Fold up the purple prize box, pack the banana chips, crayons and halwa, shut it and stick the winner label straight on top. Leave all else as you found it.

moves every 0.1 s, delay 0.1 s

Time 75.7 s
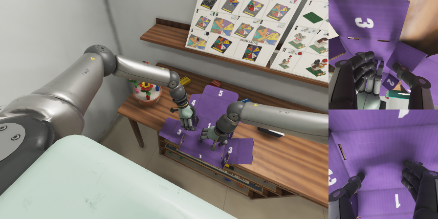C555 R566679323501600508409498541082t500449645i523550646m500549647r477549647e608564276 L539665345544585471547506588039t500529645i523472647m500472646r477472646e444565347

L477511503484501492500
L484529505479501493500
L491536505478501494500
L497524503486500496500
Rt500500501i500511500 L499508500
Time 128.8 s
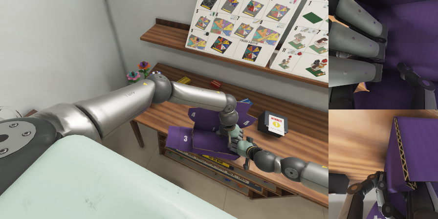C555 R598674319508577563400504508011t500491645i523523647m500520647r477517646e635569229 L590674327539592500412537529058t500540645i523463647m500464646r477462646e492581329

Li500513498
hold
Lm500498501
Li500513498
hold
Lm500497501
Li500512499
hold
hold
hold
Lm500497500
hold
hold
Lm500497501
hold
Lm500496501
hold
hold
Li500512498
hold
hold
hold
hold
Li500512499
hold
Lm500495501
hold
hold
hold
Lm500496500
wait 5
R502499498
R503499498
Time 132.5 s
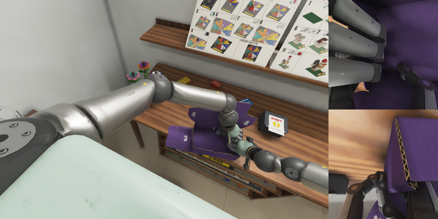C555 R598674319508577563400504508011t500491645i523523647m500520647r477517646e635569229 L590674327539592500412537530060t500540645i523462647m500462646r477462646e492581329

Li500513499m500496501
R503499498
hold
hold
R502500497499503497500 Li500514498
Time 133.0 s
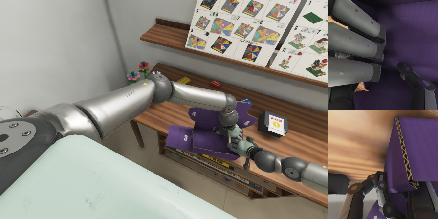C555 R598674319508577563400504508011t500491645i523523647m500520647r477517646e635569229 L590674327539592500412537530060t500540645i523461647m500461647r477461646e492581329

R502501497499505496500 Lr500501500
R501502497499505496500
R501503496499505495500
R502504496499505495500 Lm500497500
R502505496499505496500
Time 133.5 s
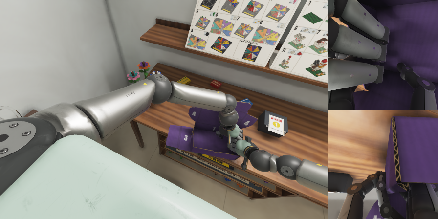C555 R598674319516577562401509514012t500491645i523523647m500520646r477517646e634570232 L590674327539592500412537530061t500540645i523461647m500461647r477461647e492581329

Lm500498500
R502505496499502497500 Lr500502500
hold
hold
R503503496499499500500 Li500515498m500499500
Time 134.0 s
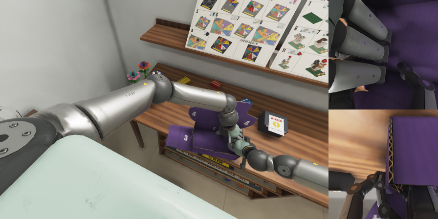C555 R598674319518577561402510517012t500490645i523522646m500519646r477517646e634571233 L590674328539592500412537530061t500540645i523461647m500461647r477462647e493581329

R504502497499496502500
R504501498500495502500
R504499498500496502500 L495501502t500502499i500513498m500497500r500500501
R503499498500498501500 L495494502t500505500i500510499m500493501r500496501
L495486502i500509499m500492500r500496500
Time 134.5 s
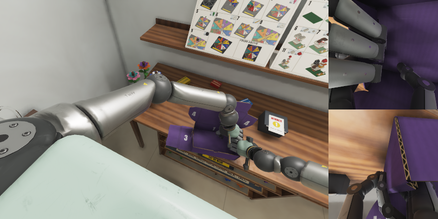C555 R598674319508578563400503508011t500492644i523523647m500520646r477517646e635569229 L590674327538592500412536529062t500541645i523461647m500461647r477461647e492580329

L496480502i500508499m500492500
L498476501m500492500
Rt500523486 L499474501i500507498m500492500
R504508495t500520488 L499474502i500506498
Rr500489496 L496484503i500506498m500501500
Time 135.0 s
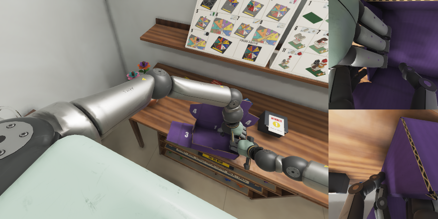C555 R598673319508578563400503508003t500497641i523522647m500518646r477514645e635569229 L590665328537593501411535530073t500544645i523460647m500454647r477458647e492577331

L496494501i500505498m500504500
Li500502499
Rm500486495 Li500499500
Li500497501
Li500494501
Li500494501
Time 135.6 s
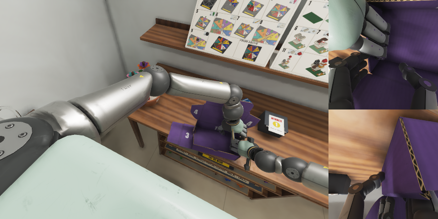C555 R599674319509578562400504509003t500497642i523521647m500517646r477514645e635569228 L589663328538593501411536530070t500544645i523463646m500457647r477458647e491575332

R499500499 Li500495501
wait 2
Li500499500
hold
L499499500499500500500t500498500i500501500m500503500r500502500
L499500500498500501500t500496500i500502500m500502500
L500500500497501501500t500499500i500501500m500501500r500501500
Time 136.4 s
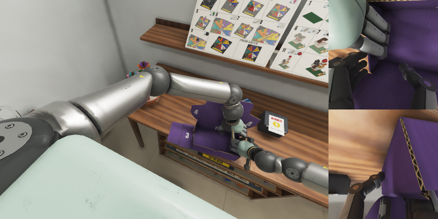C555 R599674318509578562400504509003t500497642i523521647m500517646r477514645e635570228 L589663328538593500411536529069t500544645i523458647m500457647r477458647e491575332

L500500500497501501500t500498500i500503500m500503500r500502500
L499504500t500495499r500503499
L499509500498500500500t500499500i500501500m500501500r500501500
L498510500t500499500i500501500m500501500r500501500
Lt500495499i500504499m500503499r500502500
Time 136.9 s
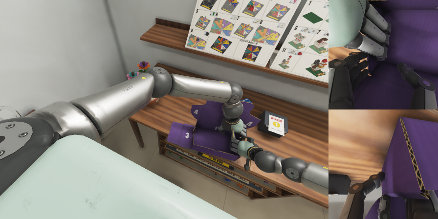C555 R599675318509578562401504509003t500496642i523521647m500517646r477514645e635570229 L590665328536593495411536528063t500540645i523459647m500460647r477461646e492576331

Rr500491497 L497504500r500503500
hold
Lt500502500i500503500m500502500r500501500
L496501500i500503501
L496499500t500504501m500502501
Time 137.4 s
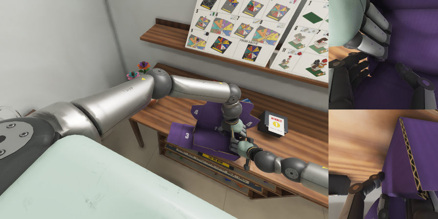C555 R599675318509578562400504509003t500496642i523521647m500517646r477514645e635570229 L590666328537593495412537528059t500537644i523460646m500461646r477462646e492577331

L497497500i500504501
L497496500
L497497500i500505500m500503500
L497499500
L497501500
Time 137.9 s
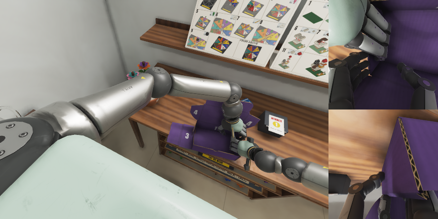C555 R599674319509578563400504509003t500496642i523521647m500517646r477514645e635570229 L590664328537593495411536528061t500540645i523461647m500461647r477462646e492576331

L497503500
L497505500i500505499
L496506500
L496506500i500506499m500503499
L496507500
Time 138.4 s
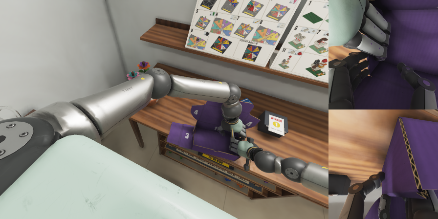C555 R599675318509578562400504509003t500496642i523521647m500517646r477514645e635570229 L590665328537593495411537528062t500540645i523460646m500460647r477461646e492577331

L496507500i500507500m500504500
Li500508500m500505500
L495505501501500502500
Li500509500r500502501
Lm500506500
L496503501i500510500
L496498501e506494499
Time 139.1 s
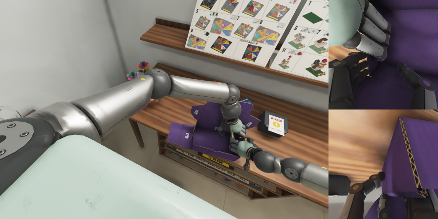C555 R599675318509578562400504509003t500496642i523521647m500517646r477514645e635570229 L590666328538593494412538528062t500540645i523460646m500460646r477461647e491577331

L497494500i500511500m500506500
L498491500r500502500
L498492500r500501499
Rt500520487 Lm500501500r500500499
L498499499i500503499m500497500
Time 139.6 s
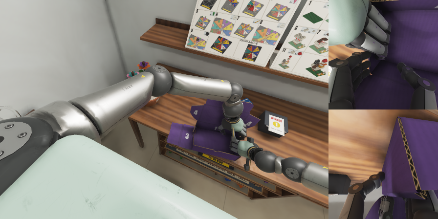C555 R599674319509578562400504509003t500496642i523521647m500517646r477514645e635570229 L590663328536593495411536528057t500540645i523467647m500466646r477463647e492574332

L498501499i500502499m500496500r500499500
L498502500i500501500
L498504500i500501500
L498506499i500500501
L498507499i500501500
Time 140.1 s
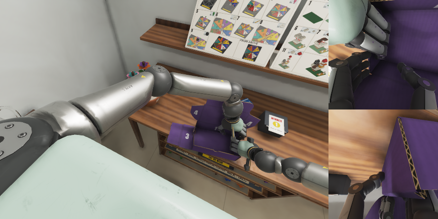C555 R599675318509578562401504509003t500496642i523521647m500517646r477514645e635570229 L590664328536593495411536528060t500540645i523465646m500462646r477463646e492575331

L498508500i500501500
L498509500i500501500
L498510500i500501501
L498512499
L498512499
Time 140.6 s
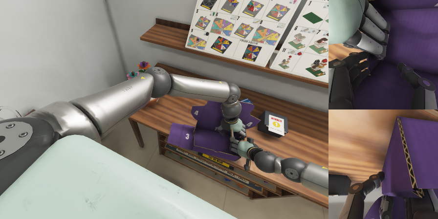C555 R599675318509578562401505509003t500496642i523521647m500517646r477514645e635570229 L590665329537592494412538528061t500540645i523462645m500462646r477463646e492576331

Lr500499500
Li500504502m500501501
L497510499
Ri500484494m500488496 Li500505502
L497511499r500500501
